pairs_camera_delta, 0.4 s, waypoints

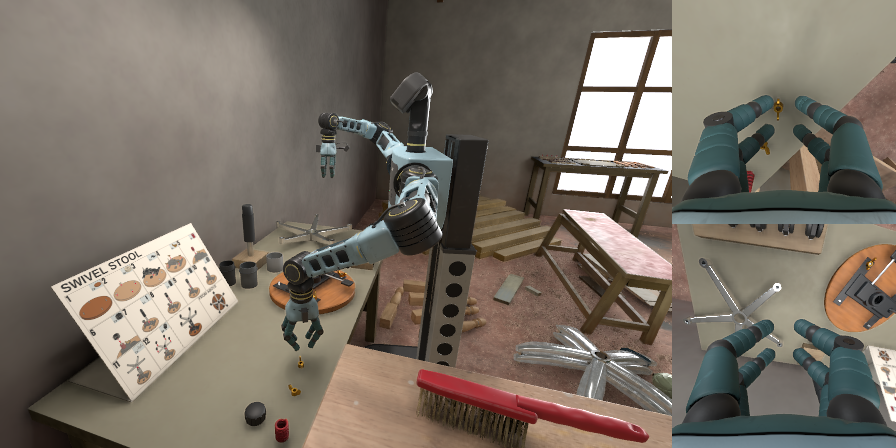R -34 -221 1449, -2 94 34, -8 33 -94, 20, tips 19 -18 131, 19 18 131, -19 18 131, -19 -18 131. L -91 315 896, -2 94 35, 96 -8 27, 21, tips 18 19 131, 19 -19 131, -19 -19 131, -19 19 131. Base. Camera 670, 2 -94 -34

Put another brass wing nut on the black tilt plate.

R: position x=+0 y=+0 z=+0 rotation rx=-0.1 ry=+0.0 rz=+0.0 grip=+1 thumb thumb_x=+0 thumb_y=+0 thumb_z=+0 index index_x=+0 index_y=-1 index_z=-1 middle middle_x=+0 middle_y=-1 middle_z=-1 ring ring_x=+0 ring_y=+1 ring_z=-1 | L: position x=-4 y=+20 z=-13 rotation rx=-0.5 ry=+1.7 rz=+0.6 grip=+1 thumb thumb_x=+0 thumb_y=+0 thumb_z=+0 index index_x=+0 index_y=+0 index_z=+0 middle middle_x=+0 middle_y=+0 middle_z=+0 ring ring_x=+0 ring_y=+0 ring_z=+0 | base forward=+0 left=+0 turn_left=+0.0
